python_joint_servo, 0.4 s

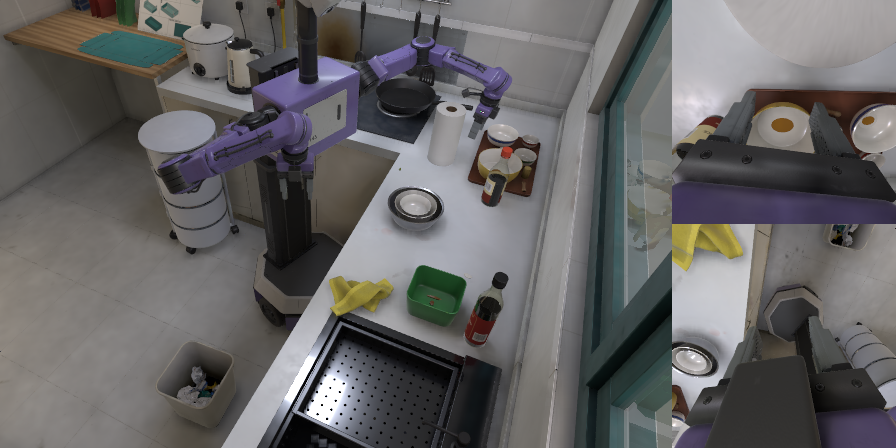R joints 104 85 108 132 54 147 -143, 330 -309 1077, 0 0 -100, -71 -71 0, 60. L joints 146 82 35 95 -39 -120 62, 432 500 962, -12 -4 -99, -21 98 -1, 66. Torso joints 711. Base. Camera 1064 -923 1899, -49 52 -70, 71 70 2
right.servo_j([1.814, 1.485, 1.882, 2.303, 0.946, 2.559, -2.487])
right.gripper.move(0.060)
left.servo_j([2.552, 1.435, 0.619, 1.650, -0.686, -2.098, 1.086])
left.gripper.move(0.066)
torso.move(0.711)
base.move(0.000, 0.000, 0.000)

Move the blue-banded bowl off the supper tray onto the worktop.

right.servo_j([1.813, 1.485, 1.882, 2.303, 0.945, 2.558, -2.487])
left.servo_j([2.583, 1.563, 0.635, 1.394, -0.951, -1.945, 0.835])
left.gripper.move(0.069)
